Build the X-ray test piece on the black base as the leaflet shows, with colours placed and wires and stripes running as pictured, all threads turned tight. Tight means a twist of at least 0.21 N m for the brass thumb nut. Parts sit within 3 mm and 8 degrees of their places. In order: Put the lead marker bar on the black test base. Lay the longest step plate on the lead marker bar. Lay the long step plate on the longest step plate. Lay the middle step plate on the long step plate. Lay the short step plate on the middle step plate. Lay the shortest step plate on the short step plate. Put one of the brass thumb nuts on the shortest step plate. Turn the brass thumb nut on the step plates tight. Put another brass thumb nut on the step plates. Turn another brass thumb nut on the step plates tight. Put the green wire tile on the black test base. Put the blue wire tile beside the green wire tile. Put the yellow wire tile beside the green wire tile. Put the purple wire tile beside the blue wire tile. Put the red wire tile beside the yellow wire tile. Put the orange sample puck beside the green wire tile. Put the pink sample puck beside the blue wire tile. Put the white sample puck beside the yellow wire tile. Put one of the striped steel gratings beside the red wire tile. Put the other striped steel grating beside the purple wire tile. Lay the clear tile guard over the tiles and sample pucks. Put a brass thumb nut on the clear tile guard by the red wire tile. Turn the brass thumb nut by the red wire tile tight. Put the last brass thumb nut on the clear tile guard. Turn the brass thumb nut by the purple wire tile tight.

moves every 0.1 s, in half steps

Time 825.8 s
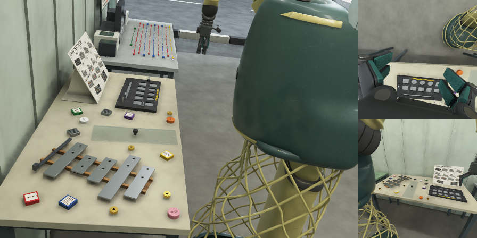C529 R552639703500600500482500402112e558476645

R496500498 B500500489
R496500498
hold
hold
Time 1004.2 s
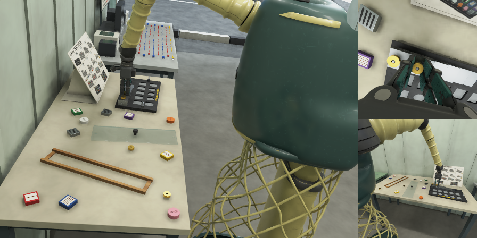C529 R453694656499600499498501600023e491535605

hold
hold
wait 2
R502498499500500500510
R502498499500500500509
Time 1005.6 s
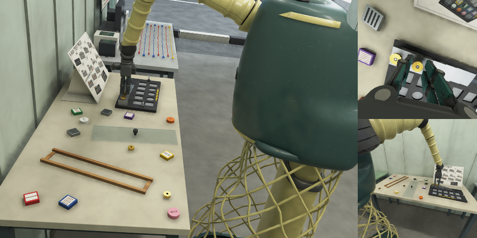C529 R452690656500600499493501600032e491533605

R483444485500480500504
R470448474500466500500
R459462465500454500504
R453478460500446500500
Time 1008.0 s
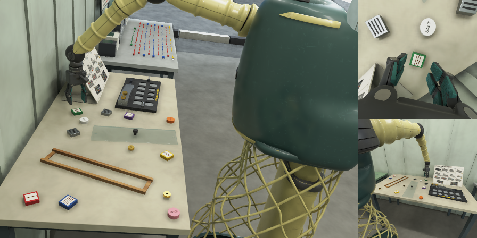C529 R400692611500600500418501442059e485551595

hold
hold
hold
hold
R500518500
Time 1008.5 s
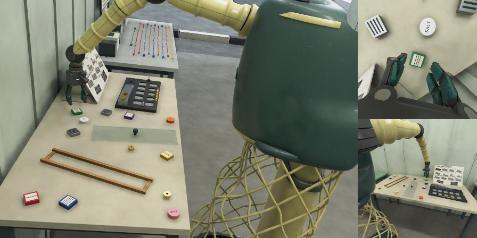C529 R400693611500600500418500442059e485551595

R500536500
R503550501
R500548500
R502542499
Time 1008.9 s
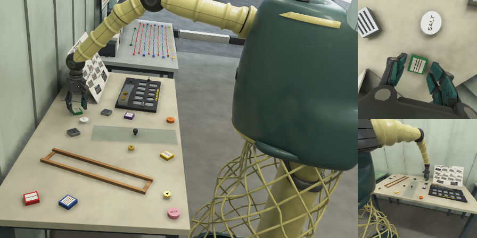C529 R400703611500600500418500442059e483559596

R500526500
R500512500
R500504500
hold
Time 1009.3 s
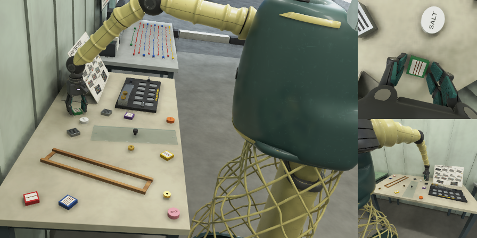C529 R400706611500600500418500442059e483563596

R502500499500500500472
hold
hold
hold
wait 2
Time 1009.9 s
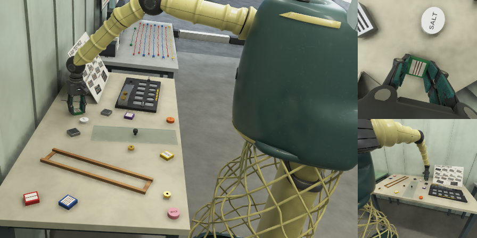C529 R400706611500600500418500442043e483563596

R500486500
R500472500
R501446502
R505428504500498500500
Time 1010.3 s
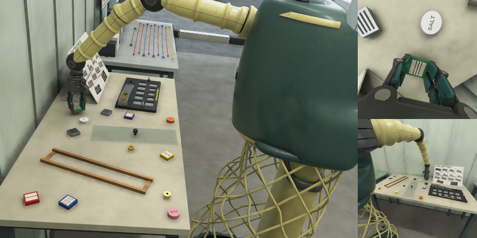C529 R400700611500600500418500442043e484557596

R516420516498494501500
R530428530497488499500
R547446548497482499500
R559468561500478500500
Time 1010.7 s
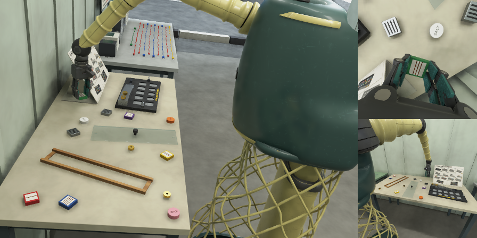C529 R406685617499600499423499436043e488541601

R567486570498474501500
R573496574498472501500
R575500577498472501500
R575500577498472501500
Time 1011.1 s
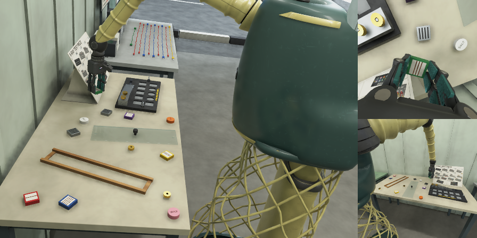C529 R421683633497600498438497421043e495531617

R575500574498472501500
R575498574500472500500e546480585
R575498574500472500500
R574500576499474503500
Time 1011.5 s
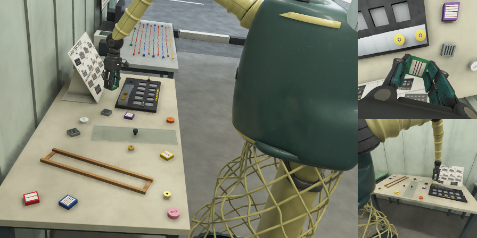C529 R437683650497600497456496410043e505527636

R574500576499474503500
R576500576499472503500
R574498576499472503500
R575500574500472500500
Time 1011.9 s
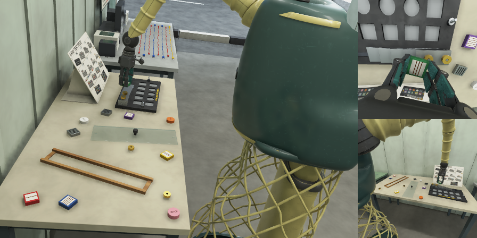C529 R453684667495600495476494403043e519524654

R570502571501474502500
R564508565499476503500
R555518555499480503500
R544530543500484500500
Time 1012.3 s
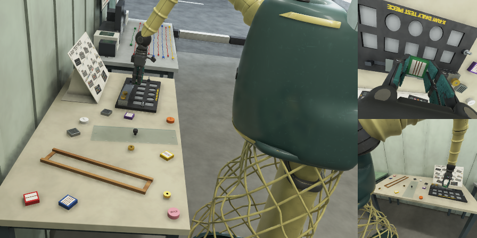C529 R467686681494600494494494400043e532526668

R528542527500490500500
R515542514501494502500
R507534507
R503520501
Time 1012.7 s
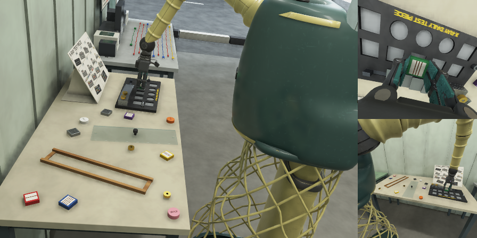C529 R471694686494600494500494400043e533533673

hold
R501500497
hold
hold
hold
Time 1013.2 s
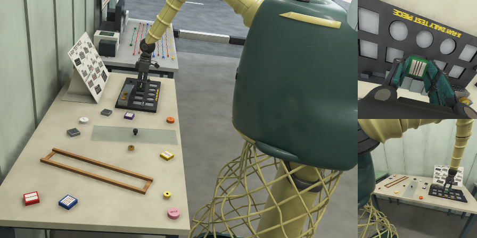C529 R471696686494600494500494400043e533534673

R498508497
R494516495
R495520496
R499518498
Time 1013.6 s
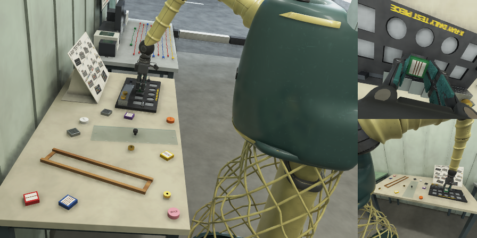C529 R470699685494600494500494400043e531536673

R502514499
R502508499
R503504501
R504502502
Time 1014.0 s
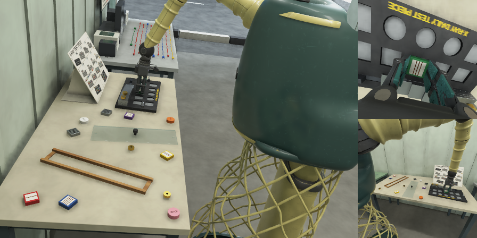C529 R471701685494600494500494400043e530538673

R503502501503498498500
R502504499505498494500
R498506497509500492500
R498506497509500492500
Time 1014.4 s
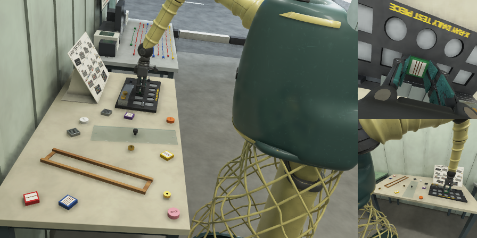C529 R471702685497600497500497400043e526538669

R498502497507500495500
R499500498503500498500
hold
hold
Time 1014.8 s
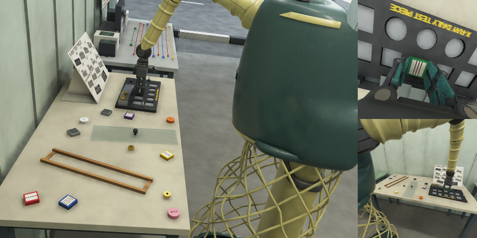C529 R471703685500600500500500400043e522538666

R502498499500500500510
R502498499500500500509
hold
hold
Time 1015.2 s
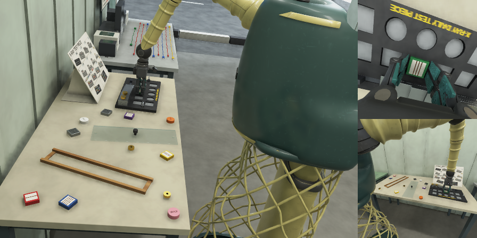C529 R471703685500600500500500400052e522538666

hold
hold
R499486498
R499470496
R498448487500496500500
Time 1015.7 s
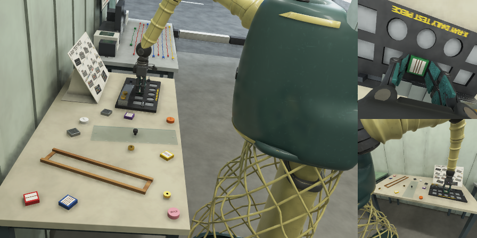C529 R470700685500600500500500400052e523535665

R497436475500492500500
R492436452500484500500
R487450429500478500500
R484470409502470499500
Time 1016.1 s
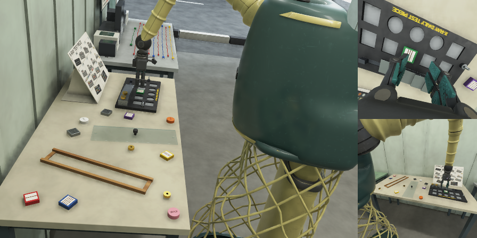C529 R469687675499600500511500401052e524524660

R482488396501466497500e472476452
R482496389499464498500
R482498389500462500500
R483498390500462500500
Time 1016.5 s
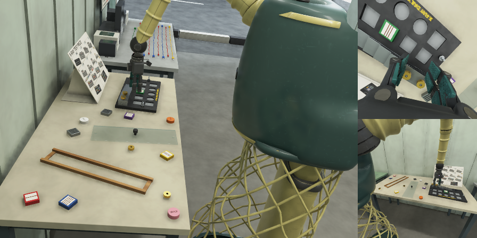C529 R465686653500600501538501407052e517519648

R484498388499464498500
R484500388497464499500
R482500389498464501503
R483498390500464500500
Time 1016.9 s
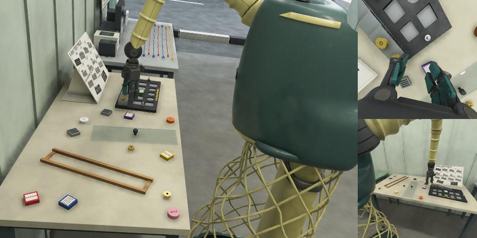C529 R462686628500600500561500421053e509517633

R483498390500464500500
R482498389500462500500
R482500389497462499500
R483500390497464499500
